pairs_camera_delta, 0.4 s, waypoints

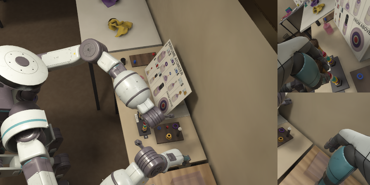R 129 321 1146, -3 59 81, 91 -32 26, 119, tips 21 -14 152, 30 130 154, 6 130 155. L 40 150 1463, -4 58 81, 33 77 -54, 7, tips 23 -43 153, 33 -70 154, 9 -71 154. Camera 1409, 3 -59 -81

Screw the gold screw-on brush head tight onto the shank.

R: position x=+0 y=-1 z=+0 thumb thumb_x=+0 thumb_y=+0 thumb_z=+0 | L: position x=-2 y=+1 z=+0 rotation rx=-2.0 ry=+30.6 rz=+42.1 grip=-7 thumb thumb_x=-1 thumb_y=-19 thumb_z=-7 index index_x=-2 index_y=+10 index_z=-4 middle middle_x=-1 middle_y=+10 middle_z=-5
